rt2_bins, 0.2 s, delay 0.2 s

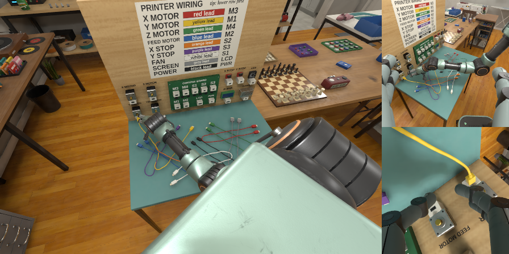R 661 -276 83, 69 -17 -70, 64 60 48, 35, tips 0 -21 145, 12 21 147, -12 41 147. L 431 129 555, 0 -96 -29, -100 0 0, 126, tips 0 75 145, 12 -74 147, -12 -74 147. Base. Camera 108 -50 747, 45 -43 -78, -68 -73 0

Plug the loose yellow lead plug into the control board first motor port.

0 96 99 123 118 136 98 202 128 128 128 128 128 128 128 123 128 128 128 128 128 128 128 0 128 128 128 128 128 128 128 128 128 128 128 128
